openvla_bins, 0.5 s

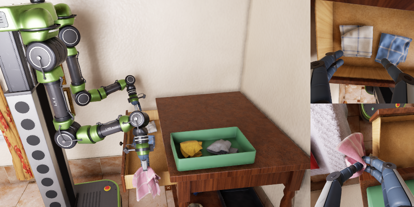R -45 294 1071, 8 85 53, -9 -52 85, 0, tips 0 -6 141, 12 7 144, -12 6 144. L -116 70 1662, 26 86 44, 8 43 -90, 90, tips 0 54 146, 12 -53 147, -12 -52 147. Base. Camera 1542, -5 -90 -43

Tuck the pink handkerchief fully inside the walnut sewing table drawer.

126 118 147 130 128 127 0 128 128 128 128 128 128 128 128 128 128 128 128 128 128 128 181 128 128 128 128 128 128 128 128 128 128 128 128
